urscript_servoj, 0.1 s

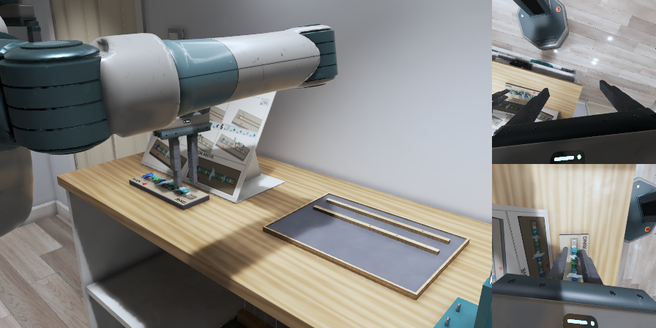R joints 92 31 -101 107 -91 80 -160, 572 -117 59, 0 0 -100, -83 56 0, 31. L joints 115 54 -90 115 -68 102 -116, 503 286 302, 0 0 -100, 0 100 0, 128. Torso joints 700. Base. Camera -302 -592 456, 88 32 -34, 34 -94 -1
servoj([1.6137, 0.5413, -1.7541, 1.8697, -1.5890, 1.4018, -2.7918]) # right
rq_move(193) # right
servoj([2.0056, 0.9350, -1.5724, 2.0048, -1.1870, 1.7729, -2.0327]) # left
rq_move(0) # left
set_torso([0.700])
set_base([0.000, 0.000, 0.0000])

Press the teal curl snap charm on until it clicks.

servoj([1.6927, 0.5374, -1.7161, 1.8678, -1.4989, 1.4589, -2.8268]) # right
rq_move(138) # right
servoj([2.0021, 0.9370, -1.5738, 2.0092, -1.1905, 1.7692, -2.0317]) # left
set_torso([0.703])
set_base([0.000, 0.000, -0.0001])
